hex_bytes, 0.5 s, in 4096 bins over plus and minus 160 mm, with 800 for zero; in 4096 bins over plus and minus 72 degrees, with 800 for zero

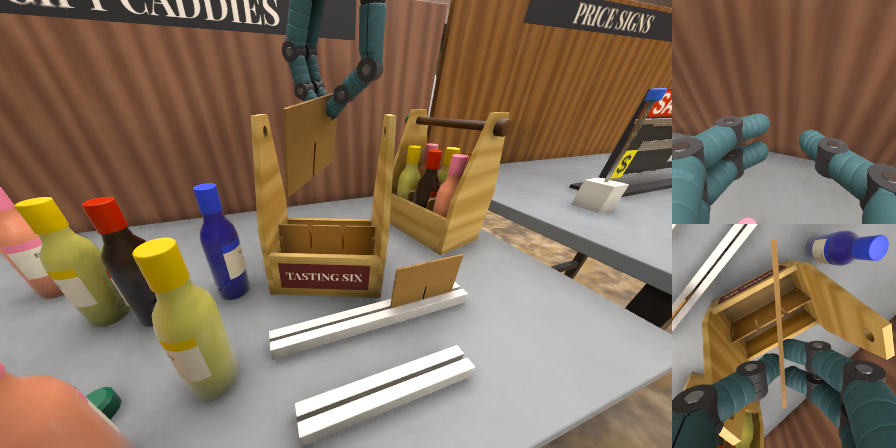R -10 0 283, -17 96 23, -88 -25 40, 0, tips 0 -9 145, 12 5 146, -12 5 146. L -448 -49 323, -42 41 81, 88 0 47, 22, tips 0 20 145, 12 -19 147, -12 -19 146. Base. Head -22 29. Camera 282, 0 48 88, 100 0 0

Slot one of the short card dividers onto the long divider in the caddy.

659928A5F90F9164B8FFF800800800800800800800800800800800800800800800D3C800800800800800800800800800800800800800800
